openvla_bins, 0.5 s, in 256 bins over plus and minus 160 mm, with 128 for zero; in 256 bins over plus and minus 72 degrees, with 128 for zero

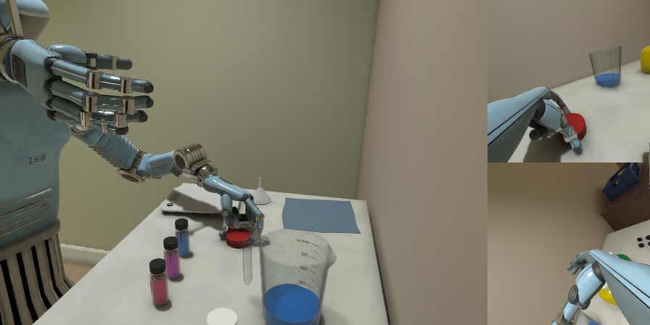R -148 -111 474, 89 -4 45, 41 47 -78, 108, tips 16 23 126, 25 155 127, 7 155 127, -11 156 122, -28 156 103. L -13 173 894, -8 99 -10, -94 -4 33, 34, tips 16 -49 128, 16 -129 127, 7 -70 82, -9 -63 72, -20 -61 63. Camera 1224, 0 -95 -32

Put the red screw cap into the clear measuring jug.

128 128 128 128 128 128 255 128 128 128 128 128 128 128 128 128 128 128 128 128 128 128 127 118 125 128 128 128 42 129 127 128 128 130 128 128 129 124 128 128 123 128 128 124
